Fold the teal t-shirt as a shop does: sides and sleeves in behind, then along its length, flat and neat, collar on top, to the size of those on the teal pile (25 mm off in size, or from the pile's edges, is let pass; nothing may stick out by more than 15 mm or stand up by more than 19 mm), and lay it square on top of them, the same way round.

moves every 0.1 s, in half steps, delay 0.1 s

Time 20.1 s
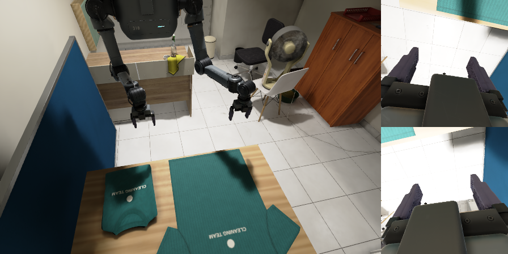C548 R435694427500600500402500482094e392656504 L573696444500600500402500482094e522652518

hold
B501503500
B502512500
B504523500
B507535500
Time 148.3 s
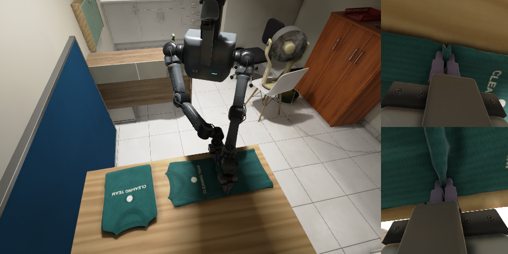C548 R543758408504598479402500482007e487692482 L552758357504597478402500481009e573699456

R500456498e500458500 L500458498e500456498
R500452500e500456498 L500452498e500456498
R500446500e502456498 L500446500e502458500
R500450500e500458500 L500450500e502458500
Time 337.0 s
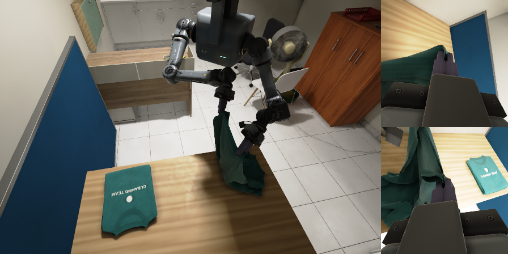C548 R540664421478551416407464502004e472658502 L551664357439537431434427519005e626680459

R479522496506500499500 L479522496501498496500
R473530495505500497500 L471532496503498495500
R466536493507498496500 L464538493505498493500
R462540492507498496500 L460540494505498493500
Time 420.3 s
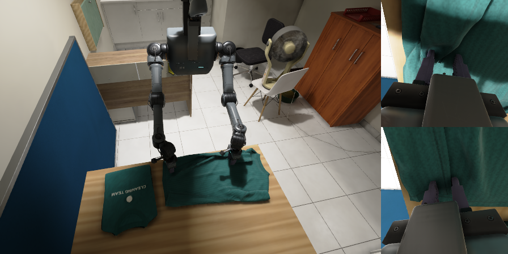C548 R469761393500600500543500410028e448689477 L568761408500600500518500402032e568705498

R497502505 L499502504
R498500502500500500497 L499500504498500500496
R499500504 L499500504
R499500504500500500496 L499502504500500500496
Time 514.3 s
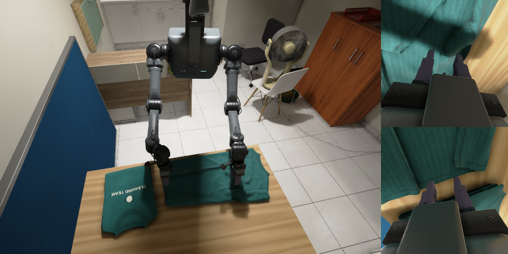C548 R466748366504597477518477404035e445691464 L565745365506595470517469406039e569702472

R507494486491500498500 L534482487483500497500
R507494486491500498500 L544484487485500497500
R509496486492500500500 L549484488485500497500
R509496484492500500500 L555486489483500497500
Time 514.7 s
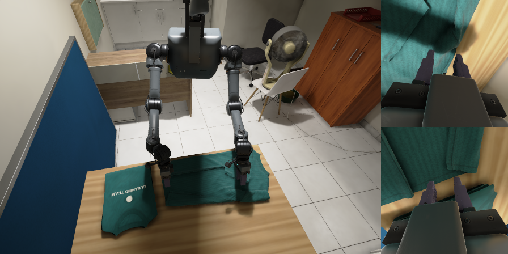C548 R468747363506595471517470406035e444691465 L573741362508591458517458411039e574704475

R509496486491500498500 L555488491485500497500
R508498488493500497500 L547490492487500497500
R506498491496500499500 L538492494489500498500
R503498493496500501500 L527496494494500499500
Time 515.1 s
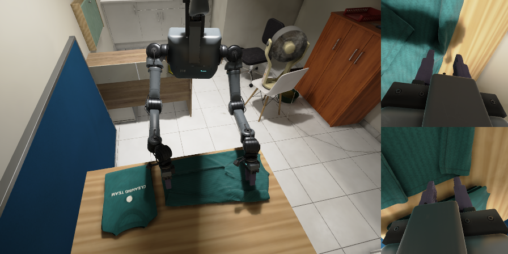C548 R470746360507593465517464408035e444691464 L584738360510585448515448416039e578706478

R503500495 L518496496496500499500
hold
L502500500
hold
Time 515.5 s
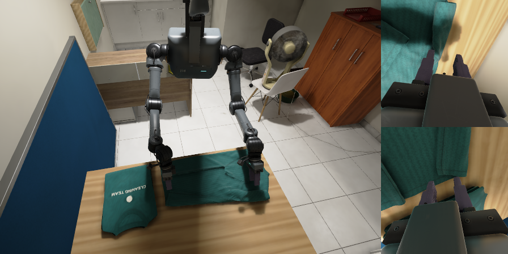C548 R470746359506593464517463409035e444691464 L588737359510583445515444418039e579706479

L500500500
R500498502
R497498507498500498500
R497498513
R495498524496500499500
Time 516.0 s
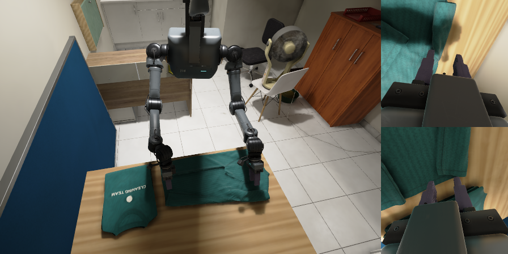C548 R470745359507593463517462409035e444692465 L588737359510583445515444418039e579706479

R492494532494500499500
R490494539496500499500
R490494539496500499500
R490494539494498499500
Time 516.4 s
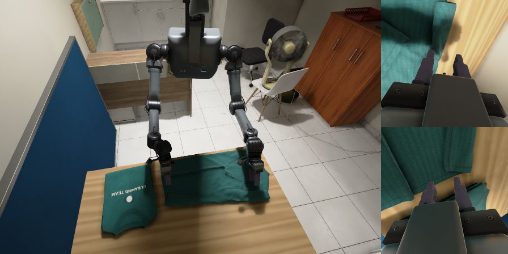C548 R469744366507591460516459410035e441700473 L588737359510583445515444418039e579706479

R490494539494500499500
R492494538494500499500
R492492538493500497500
R489492537493500497500
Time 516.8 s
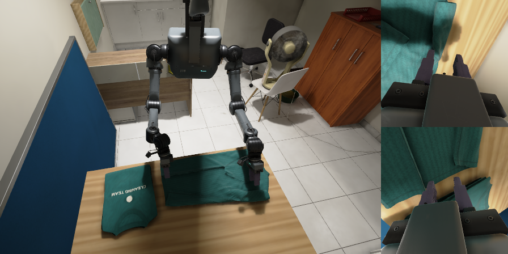C548 R467743375508589455516454413035e439708482 L588737359510583445515444418039e579706479

R491496535496500499500
R493496526498500500500
R497498517498500500500
hold
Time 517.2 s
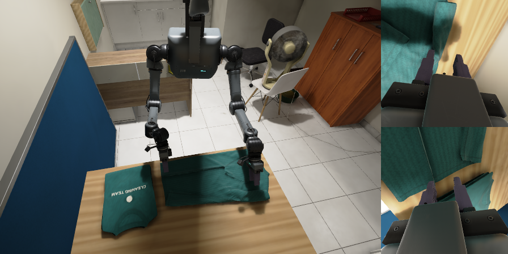C548 R464741383509587452516451414035e438713490 L588737359510583445515444418039e579706479

R500500502
hold
hold
hold
R502500498 L502500502 B500500499
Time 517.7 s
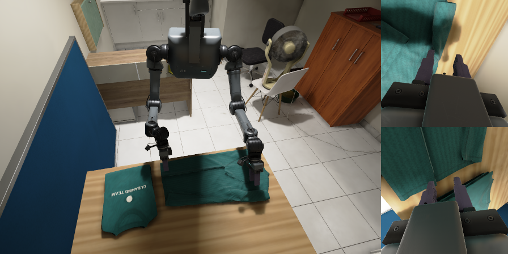C548 R465741383509587451516450415035e438714491 L588737359510583445515444418039e579706479

R505500497500498500500 L507500503 B500500498
R510500498 L511500504500498500500 B500500496
R514500497500498500500 L516500507 B500501494
R515500495500496500500 L518500511500496500500 B499501492
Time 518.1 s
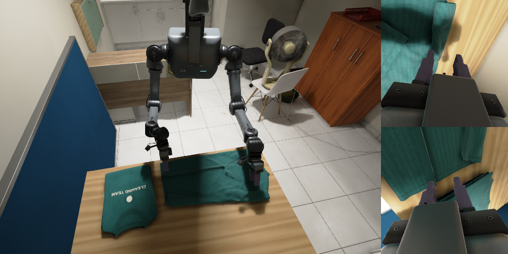C548 R465741383509587451516450415035e438713491 L589737359510583445515444418039e579707478

R519500494 L523502512500496500500 B499501491
R521500494500496500500 L525502513500496500500 B500501490
R525500491500494500500 L527500513500494500500 B500501488
R529498490500494500500 L533498512500494500500 B499501486
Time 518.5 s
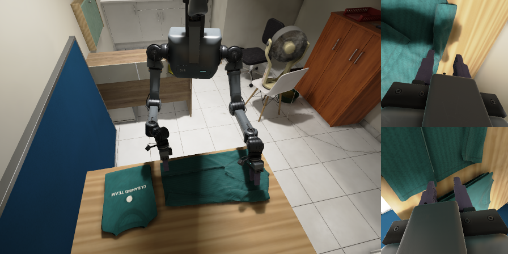C548 R465741383509587451516450415035e438712491 L589737360510583445515444418039e579708479

R531500492500494500500 L536500517500494500500 B499501485
R535502493500494500500 L537502521500494500500 B500501484
R536500488500492498500 L541500520500494500500 B500501482
R538498486500492498500 L545498519500492500500e520508516 B499502481
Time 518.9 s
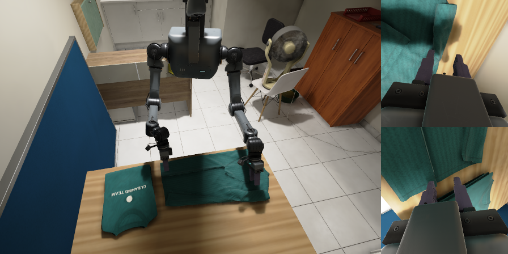C548 R465741383509587451516450415035e438711492 L589737360510583445515444418039e579709478

R540498488500492500500 L546500523500492500500 B499502480
R543502491500492500500 L550500526500492500500 B499502480
R545500489500492500500 L550502525500490500500 B499502479
R544498485500492500500 L550500523500490500500 B499502478
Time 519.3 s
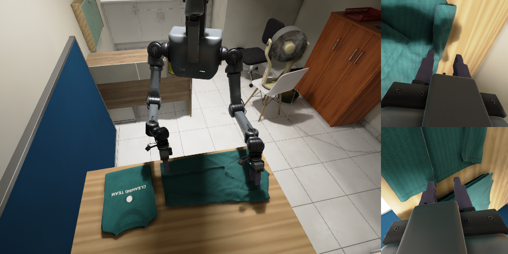C548 R465741383509587451516450415035e438709493 L589737360510583445515444418039e579711478

R548500484500490500500 L554500526500490500500 B499502477
R548500486500490500500 L555498528500492500500 B499502477
R549500488500490500500 L555502528500492500500 B499502476
R548500486500490500500 L554500526500490500500 B499502476
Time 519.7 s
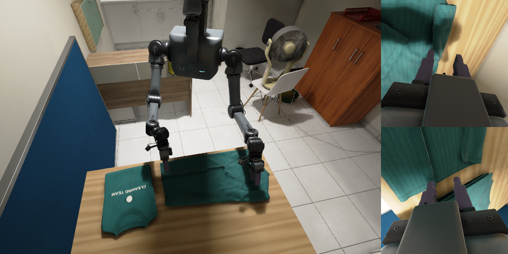C548 R465741383510587451516450415035e439705493 L589737360510583445515444418039e578713478

R548500486500490500500 L557500527500490500500 B499502476
R550500486498490500500 L557500527500490500500 B499501477
R548500486500492500500 L555500528500490500500 B499502477
R546500486500492500500e523488485 L555500528500490498500 B500502476
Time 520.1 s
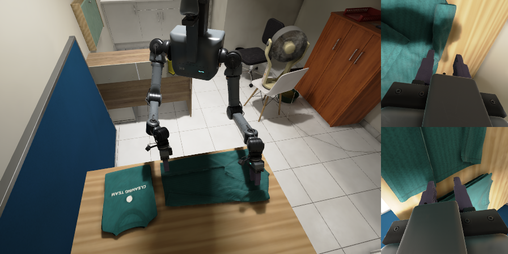C548 R465741383509587451516450415035e439702495 L589737360510583445516444419039e576715477

R550498486500490500500 L554500526500490498500 B500502477
R546500486500490500500 L554500524500490500500 B499502478
R544500487500492500500 L550502525500492500500 B499502478
R543502489500492500500 L548500527500492500500 B499502478
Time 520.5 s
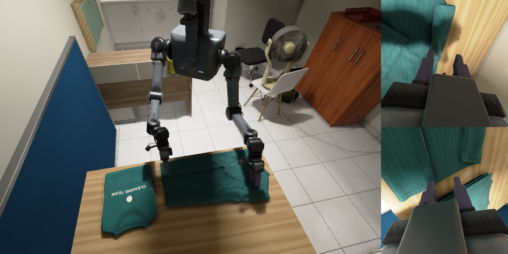C548 R465741383509587451516450415035e441699495 L589737359510583445516444419039e575717476

R542500487500492500500 L546500523500492500500 B499501480
R538498488500492500500 L545500521500492500500 B499501481
R537500490500492500500 L543500520502492500500 B499502482
R535500491500494500500 L539500519502494500500 B499502483
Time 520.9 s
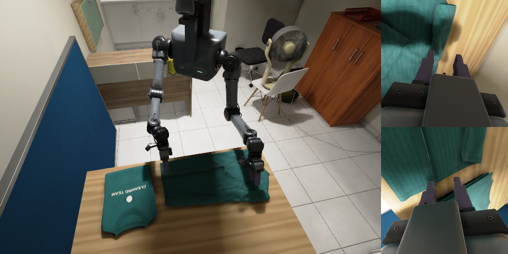C548 R465741383509587451516450415035e443696496 L589737360510583445516444419039e572718476

R533498489500494500500 L538498517500494500500 B500501484
R529500490500494500500 L534500518500494500500 B500501485
R525500491500494500500 L528502515500494500500 B499501487
R525500493 L525502513500496500500 B499501489
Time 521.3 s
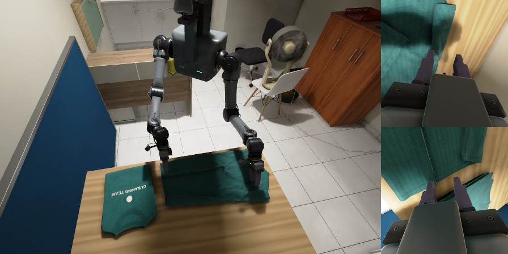C548 R465741383509587451516450415035e444693497 L589737359510583445515444418039e570719475

R524502495500496500500 L525500513500496500500 B500501490
R516500497 L520500508500496500500 B500501491
R511498496500498500500 L515498505 B500500493
R511500496500498500500 L511500506500498500500 B500500495
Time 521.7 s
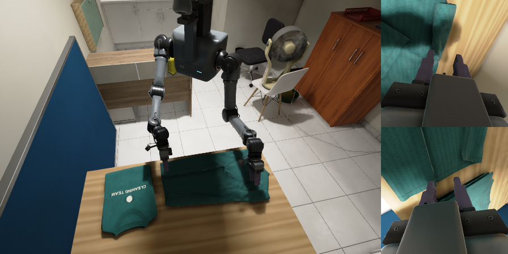C548 R465741383509587451516450415035e445691497 L589737359510583445515444418039e569719475

R508500498 L507500505 B500500497
R504500499 L504500501
L502500500
R500500500
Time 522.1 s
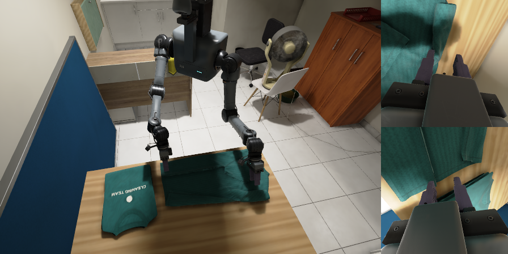C548 R465741383509587451516450415035e446690497 L589737360510583445515444418039e568719474

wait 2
L502502498502500500500
L505504493506500501500
L510506488511500502500
L515506483513500503500
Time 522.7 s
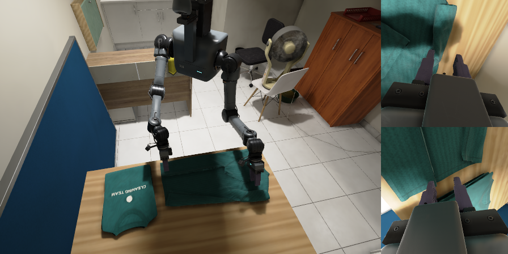C548 R465741383509587451516450415035e446690497 L590738359510584447515446417039e569719473

L516508480517500505500
L518510480519500504500
L518512480519500502500
L516512480519500502500
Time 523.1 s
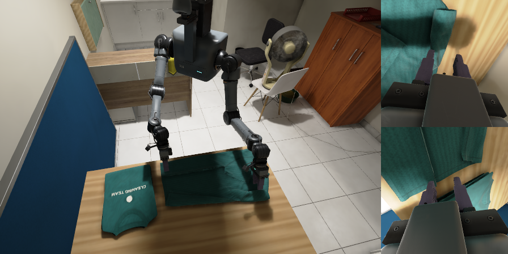C548 R465741383509587451516450415035e446690497 L593740355507590458517457411039e570714463

L516512478519500504500
L518510478519500504500
L518510478519500502500
L518510480517500503500
